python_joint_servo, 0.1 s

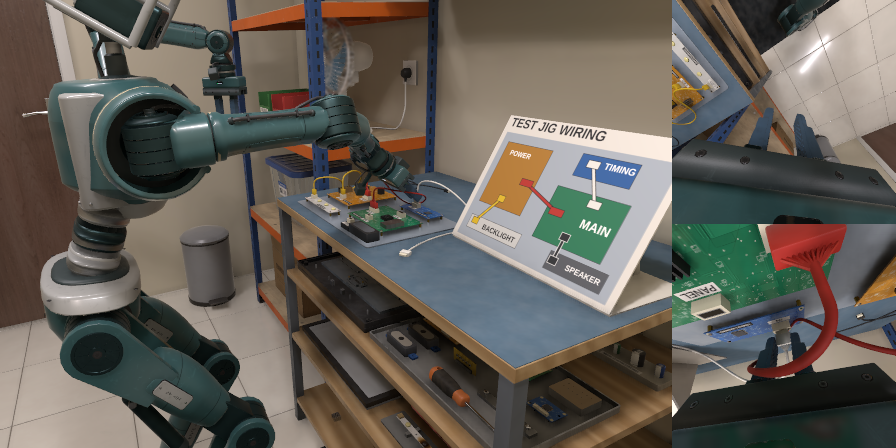R joints 93 6 -116 62 -124 48 -98, 695 -23 51, 72 2 -69, 2 100 5, 20. L joints 5 131 8 123 132 -79 75, 314 326 242, -1 0 -100, -71 70 1, 30. Torso joints 334. Base. Camera -52 -1059 424, 42 84 -33, 89 -46 -4
right.servo_j([1.621, 0.099, -2.018, 1.083, -2.160, 0.838, -1.702])
right.gripper.move(0.020)
left.servo_j([0.087, 2.295, 0.138, 2.147, 2.307, -1.375, 1.306])
left.gripper.move(0.030)
torso.move(0.334)
base.move(0.000, 0.000, 0.000)

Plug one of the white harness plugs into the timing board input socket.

right.servo_j([1.614, 0.042, -2.041, 1.024, -2.128, 0.895, -1.760])
right.gripper.move(0.000)
left.servo_j([0.081, 2.297, 0.142, 2.144, 2.309, -1.375, 1.305])
